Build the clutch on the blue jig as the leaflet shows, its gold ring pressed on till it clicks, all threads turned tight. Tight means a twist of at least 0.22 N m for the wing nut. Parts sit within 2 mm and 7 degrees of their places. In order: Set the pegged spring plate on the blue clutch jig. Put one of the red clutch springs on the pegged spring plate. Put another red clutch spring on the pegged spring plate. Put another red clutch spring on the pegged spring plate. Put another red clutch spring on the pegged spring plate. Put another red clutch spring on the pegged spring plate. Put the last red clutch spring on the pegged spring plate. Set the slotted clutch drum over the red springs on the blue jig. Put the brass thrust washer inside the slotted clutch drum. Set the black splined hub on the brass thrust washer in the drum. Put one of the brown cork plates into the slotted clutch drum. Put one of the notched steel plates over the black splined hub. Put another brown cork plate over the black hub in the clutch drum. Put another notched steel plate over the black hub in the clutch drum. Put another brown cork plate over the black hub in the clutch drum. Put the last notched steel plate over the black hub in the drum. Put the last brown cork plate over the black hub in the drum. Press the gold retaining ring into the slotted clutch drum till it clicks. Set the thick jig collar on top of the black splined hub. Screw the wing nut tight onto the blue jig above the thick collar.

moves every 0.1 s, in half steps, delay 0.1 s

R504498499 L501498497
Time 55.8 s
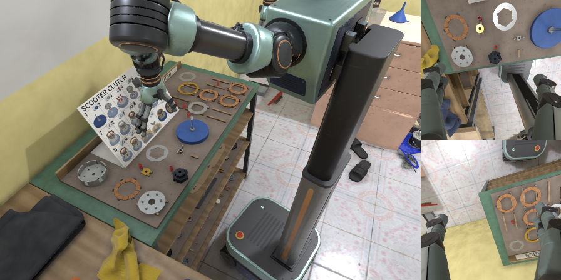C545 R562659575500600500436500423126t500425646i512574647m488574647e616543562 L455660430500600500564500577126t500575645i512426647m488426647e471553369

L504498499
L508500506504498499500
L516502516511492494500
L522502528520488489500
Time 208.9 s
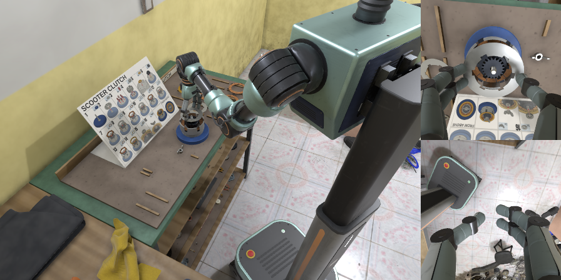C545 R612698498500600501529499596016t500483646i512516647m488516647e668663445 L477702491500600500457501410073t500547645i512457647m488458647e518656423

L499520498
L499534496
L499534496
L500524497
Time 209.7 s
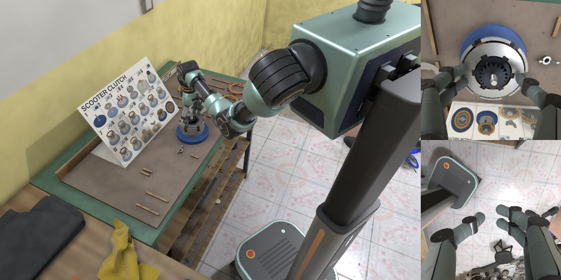C545 R612698498500600501529499596016t500483646i512516647m488516647e668663445 L477711491500600500457501410073t500547645i512457647m488458647e518657422

Lt500501500i500497500m500496500
Li500496500m500495500
Lt500502500m500496500
Li500498500m500498500
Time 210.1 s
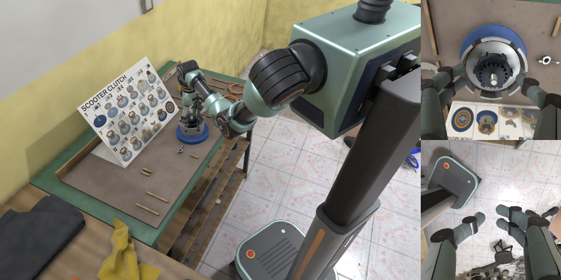C545 R612698498500600501529499596016t500483646i512516647m488516647e668663445 L477711491500600501457501410076t500547645i512454647m488454647e518657422

R501500502 L499496498
R501512519 L499492498
R503524539 L501486494
R506534557500502500500 L509482479
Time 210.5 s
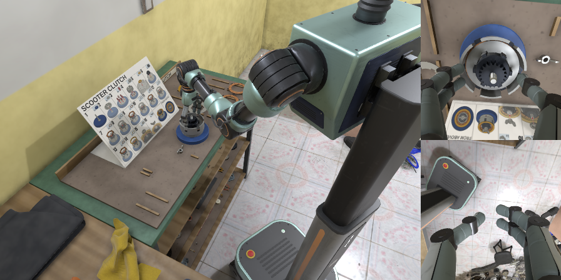C545 R613701502500600501529499596016t500483646i512516647m488516647e669662449 L477709490500600501457501410078t500548645i512453647m488453647e518657422

R507542569t500497500i500504500m500504500 L519482457
R507548576t500488500i500512500m500512500 L526484436
R505548577500502500500t500480500i500520500m500520500 L527486420
R505544573t500475500i500525500m500525500 L528490407
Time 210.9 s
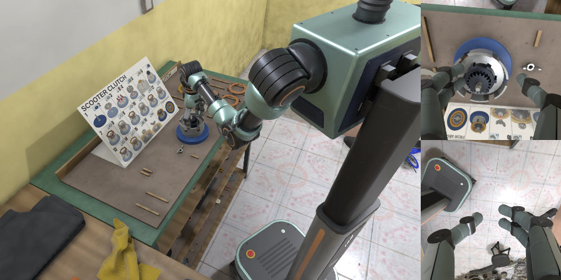C545 R614712519500600499530500595036t500472646i512526647m488526647e667662460 L482706478500600501457501410078t500548645i512453647m488453647e524663412

R506538564t500477499i500524499m500524499 L528492400
R504530551503502500500i500516499m500516499 L529494394
R503522535 L527494393
R501510516t500497500 L526494394
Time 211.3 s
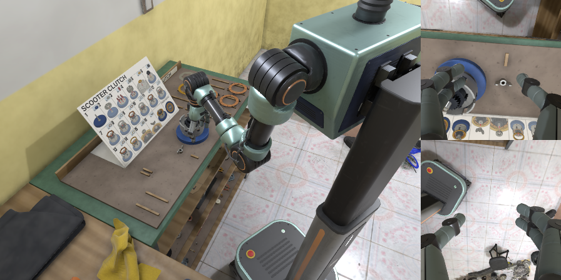C545 R615718530500600500531500595079t500451645i512547647m488547646e664662466 L487705459500600501457501410078t500548645i512453647m488453647e529668397

L527492396
L528486397
R500498497500500500500 L525482404
L522482416
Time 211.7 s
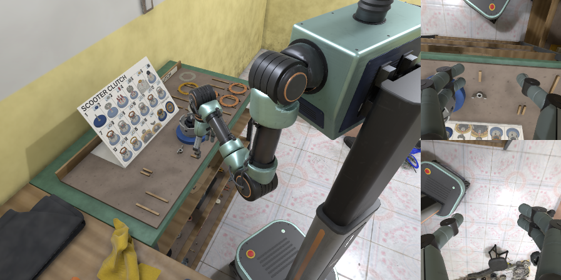C545 R615719531500600500531500595083t500449645i512549646m488549646e663662468 L493702434500600501457501410078t500548645i512453647m488453647e530669367

L520480427
L516480447
L512484465
L508492480
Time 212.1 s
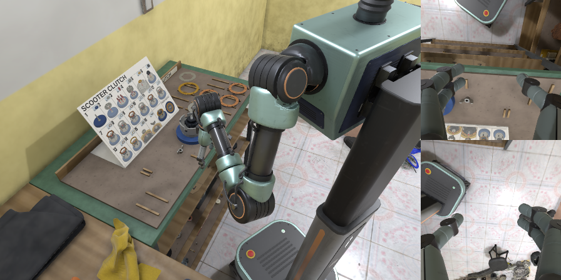C545 R615719531500600500531500595083t500449645i512549646m488549646e663662468 L497698422500600501457501410078t500548645i512453647m488453647e523663350

hold
hold
L500498500
hold
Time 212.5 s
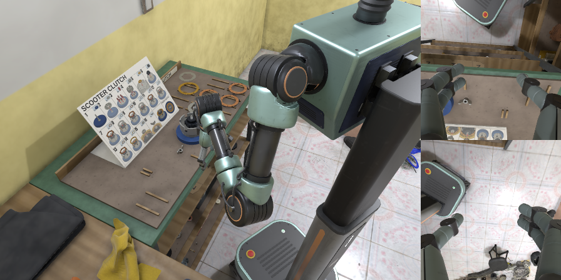C545 R615719531500600500531500595083t500449645i512549646m488549646e663662468 L497698421500600501457501410078t500548645i512453647m488453647e523663349

B500498503
B500494509
B500488517
B499484523
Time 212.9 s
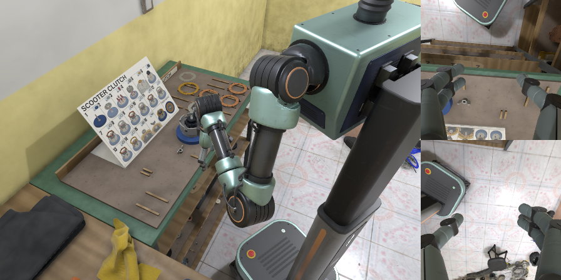C545 R613719533500600500529500596083t500449645i512549646m488549646e663662471 L498698419501600501459501409078t500548645i512453647m488453647e526663349

B499479530
B500475536
B500471541
B500468547
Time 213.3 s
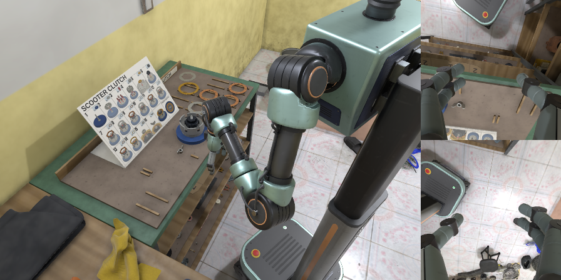C545 R609719539500600500520500598083t500449645i512549646m488549646e664662480 L505698416500600501468501405078t500548645i512453647m488453647e536663348

B500465553
B501461558
B501457563
B501453568
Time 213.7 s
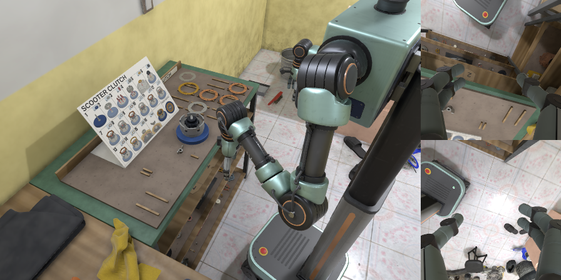C545 R597719550500600500501500600083t500449645i512549646m488549646e662662505 L518698409500600501486501401078t500548645i512453647m488453647e564663349

B501452570
B501449575
B501447578
B502445580
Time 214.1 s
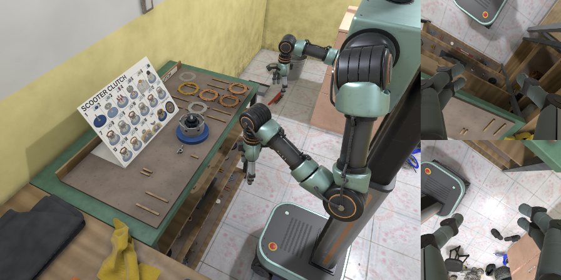C545 R581719561500600500479500598083t500449645i512549646m488549646e654662530 L535698406500600501509501400078t500548645i512453647m488453647e594663357

B502444582
B502444583
B502442585
B502442585
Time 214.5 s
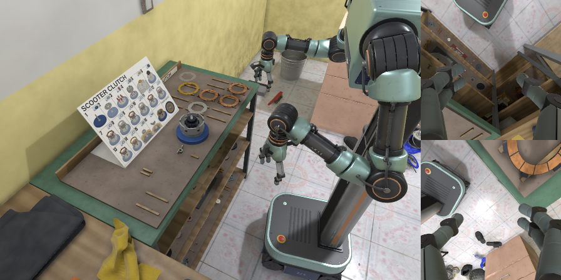C545 R563719567500600500458500591083t500449645i512549646m488549646e643662550 L553698406500600501530501405078t500548645i512453647m488453647e616663369

B502443583
B502443584
B502444583
B502447579
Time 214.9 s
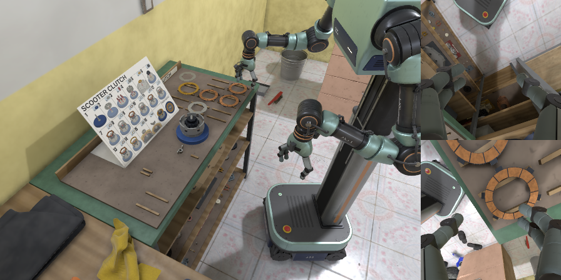C545 R539719569500600500434500575083t500449645i512549646m488549646e617662578 L574697412500600501556501417078t500548645i512453647m488453647e649663397

B502448577
B502450573
B501451571
B501455565
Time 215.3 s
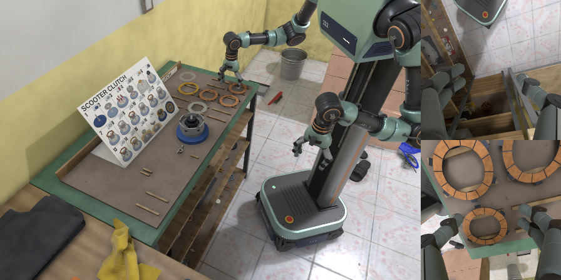C545 R519719566500600500419500558083t500449645i512549646m488549646e594662592 L589698420499600500573501432078t500548645i512453647m488453647e665663423

B501457564
B500461559
B500465552
B500468547
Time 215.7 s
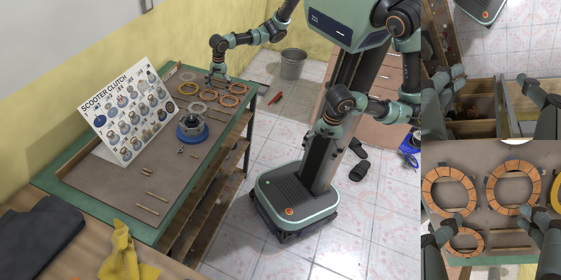C545 R506719561500600500410500544083t500449645i512549646m488549646e578662598 L599697428499600500583501445078t500548645i512453647m488453647e672663441

B500472540
B500476535
B500481528
B499486522
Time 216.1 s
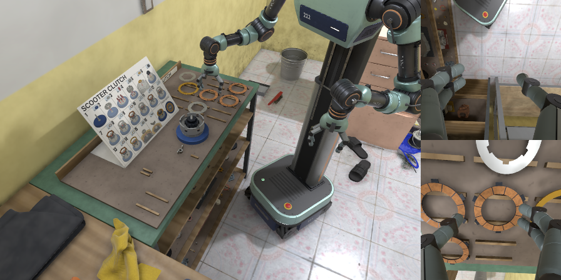C545 R496719555500600500405500532083t500449645i512549646m488549646e560662602 L605697436500600500590501456078t500548645i512453647m488453647e677663461

B499490515
B500494509
hold
hold
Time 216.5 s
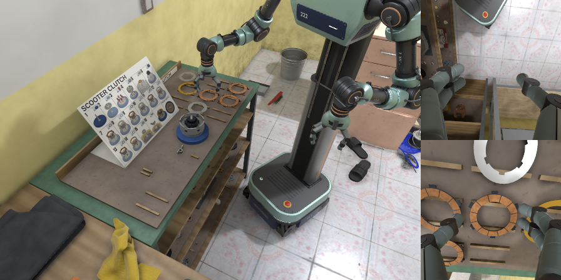C545 R494719554500600500404500529083t500449645i512549646m488549646e557662602 L607698438499600500591501459078t500548645i512453647m488453647e678663465

hold
hold
hold
hold
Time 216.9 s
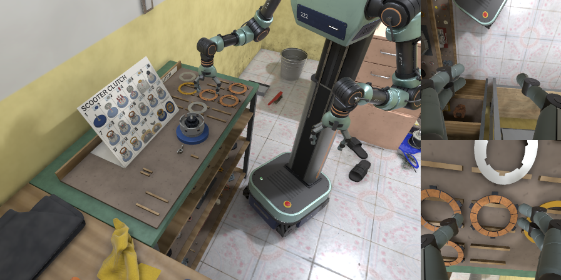C545 R494719553500600500404500529083t500449645i512549646m488549646e557662602 L607698437499600500591501459078t500548645i512453647m488453647e678663465

R500510514500504500500
R499520527501508502500
R500522532499510503500
R499516527498510501500
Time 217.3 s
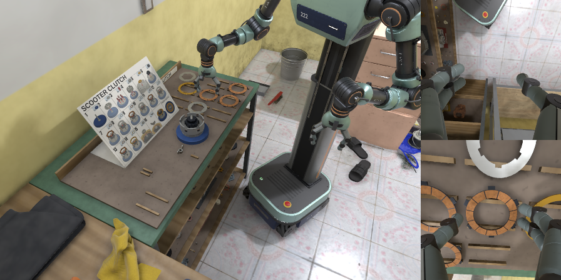C545 R494722557499600500406499533083t500449645i512549646m488549646e557661605 L607698437499600500591501459078t500548645i512453647m488453647e678663465

R500508517
hold
hold
hold
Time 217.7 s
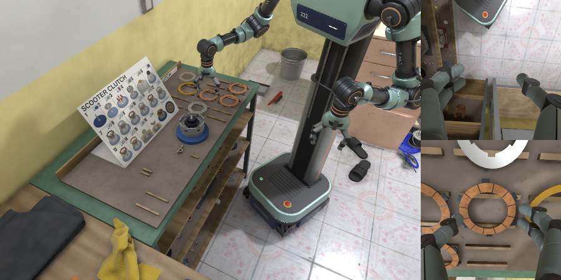C545 R493724560499600500407500536083t500449645i512549646m488549646e557660608 L607698438499600500591501459078t500548645i512453647m488453647e678663465

R503498501
hold
R503498501
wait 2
R504502499
R506508501
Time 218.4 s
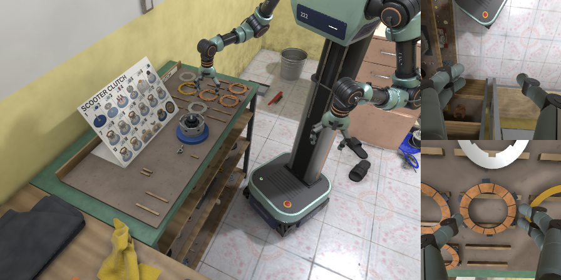C545 R494724560499600500407499536083t500449645i512549646m488549646e557660608 L607698438499600500591501459078t500548645i512453647m488453647e678663465

R505510504
R505508504501502502500
R504508502
R503508501500500500500
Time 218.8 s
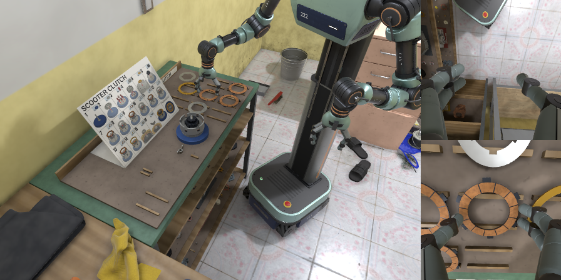C545 R494726560499600500407499537083t500449645i512549646m488549646e558660607 L607698438499600500591501459078t500548645i512453647m488453647e678663465

R501506502
R501504502
hold
hold
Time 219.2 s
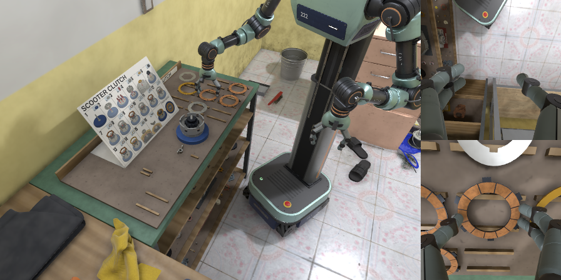C545 R494728560499600500407499537083t500449645i512549646m488549646e558661607 L607698437499600500591501459078t500548645i512453647m488453647e678663465

Rt500506500i500495500m500495500
Rt500507500m500494500
Ri500495500
Rt500503500i500495500m500494500
Rt500498500i500495500m500499500
Rt500501500i500498500m500498500
Rt500505500i500495500m500495500
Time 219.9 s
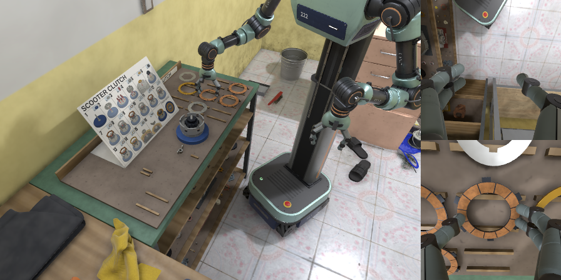C545 R494728560499600500407499537075t500452645i512544646m488544646e558661607 L607698437499600500591501459078t500548645i512453647m488453647e678663465

Rt500511500i500492500m500492500
Rt500512500i500491500m500491500
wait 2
R502496499
R501488497
R497472485
R494460470500502500500
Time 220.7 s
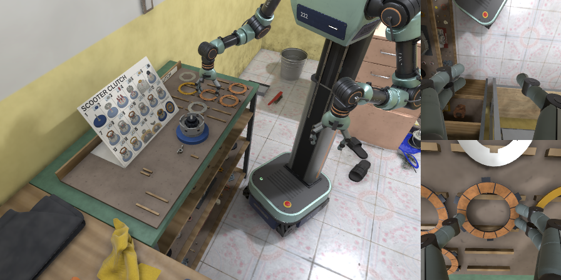C545 R494726560499600500407499537075t500452646i512544647m488544647e558661606 L607698438500600500591501459078t500548645i512453647m488453647e678663465

R490454453
R488452438500502500500
R485454428
R481454419500502500500
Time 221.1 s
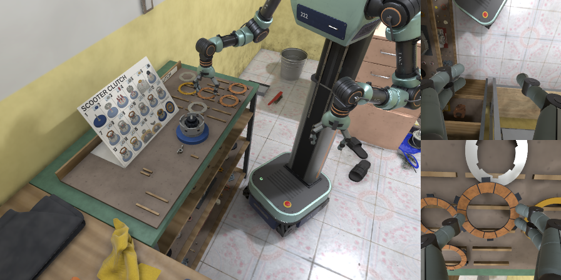C545 R491717548499600500408499538075t500452646i512544647m488544647e555664594 L607698438499600500591501459078t500548645i512453647m488453647e678663465

R480456412500502500500
R479458408500504500500
R479462404
R479464401500502500500
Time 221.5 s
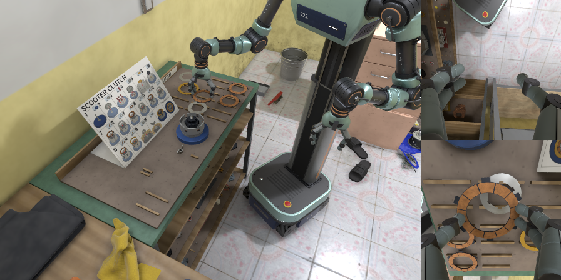C545 R486708529499600500409499540075t500452646i512544647m488544647e550665570 L607698437499600500591501459078t500548645i512453647m488453647e678663465

R480470405501504502500
R478476406
R479482411498502501500
R482486416498502501500
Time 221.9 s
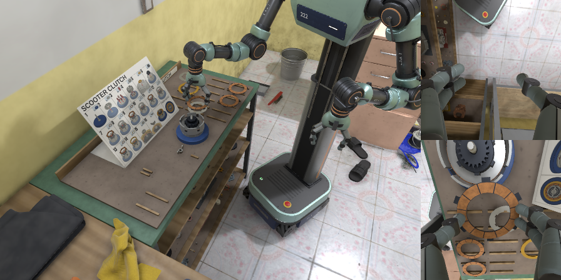C545 R481702507499600501409499542075t500452646i512544647m488544647e544659550 L607698437499600500591501459078t500548645i512453647m488453647e678663465

R485494428
R486498440498502501500
R489500455
R493500471
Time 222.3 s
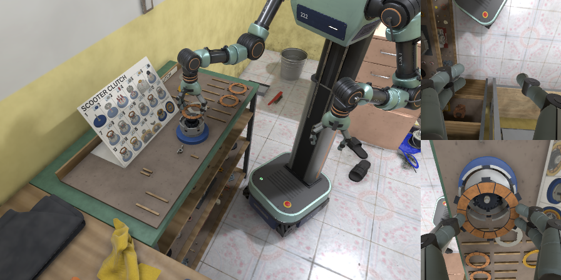C545 R477702492499600501410499543075t500452646i512544647m488544647e540652539 L607698437499600500591501459078t500548645i512453647m488453647e678663465

R498500487
hold
hold
hold
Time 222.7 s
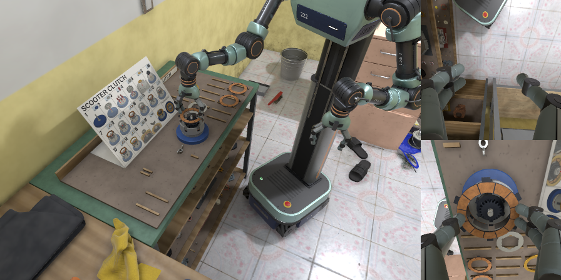C545 R476702489499600500410499544075t500452646i512544647m488544647e540651538 L607698437499600500591501459078t500548645i512453647m488453647e678663465

hold
R501498502
hold
R499498503
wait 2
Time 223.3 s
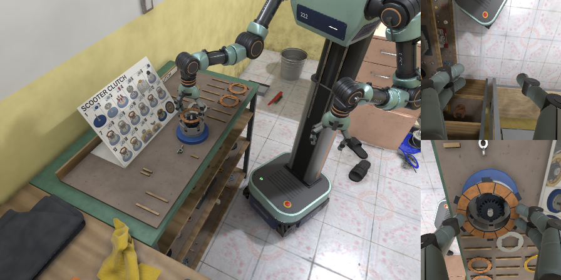C545 R476702489499600500410499544075t500452646i512544647m488544647e540651538 L607698437499600500591501459078t500548645i512453647m488453647e678663465

hold
R501498504500502500500
R502500506
R501502509
R501504509
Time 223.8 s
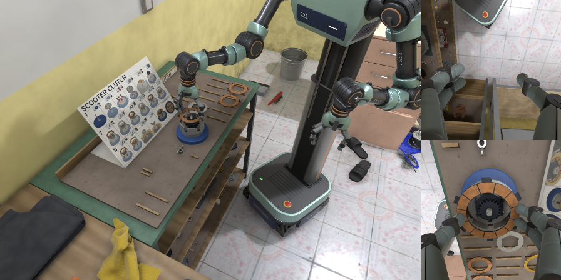C545 R476702490499600500410499544075t500452646i512544647m488544647e540651538 L607698437499600500591501459078t500548645i512453647m488453647e678663465

R502516506
R502530503
R502532503
R502526503
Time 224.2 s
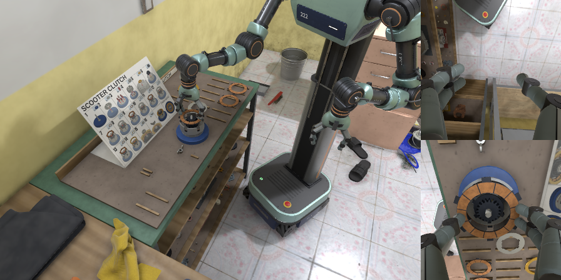C545 R476707490499600500410499544075t500452646i512544647m488544647e540652539 L607698437499600500591501459078t500548645i512453647m488453647e678663465

R501516502
R501508502
Rt500508500i500494500m500494500
Rt500503500i500500501m500500501
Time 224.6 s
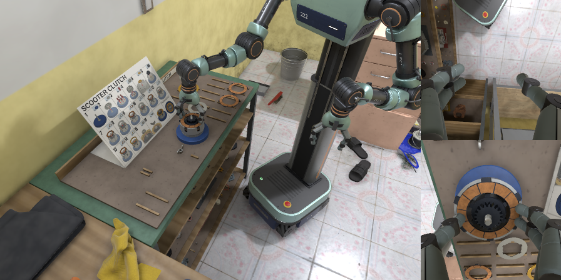C545 R476711490499600500410499544075t500452646i512544647m488544647e540652539 L607698437499600500591501459078t500548645i512453647m488453647e678663465

Rt500499500i500504500m500504500
Rt500498500
Ri500505499m500505499
Rm500503500
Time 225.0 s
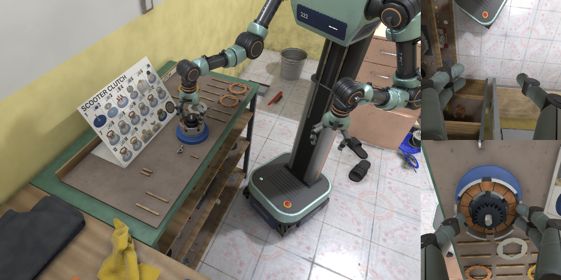C545 R476711490499600500410499544079t500451646i512547647m488547647e540652539 L607698437499600500591501459078t500548645i512453647m488453647e678663465

Ri500501500m500501500
R501496502
hold
hold
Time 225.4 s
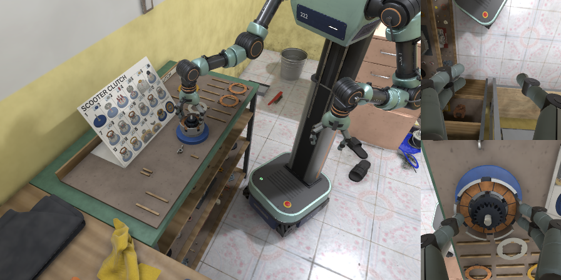C545 R476710490499600500410499544081t500450646i512549647m488549647e540652539 L607698437499600500591501459078t500548645i512453647m488453647e678663465

hold
R501492502
R502486506
R504486524
R508490545t500501500i500499500m500499500
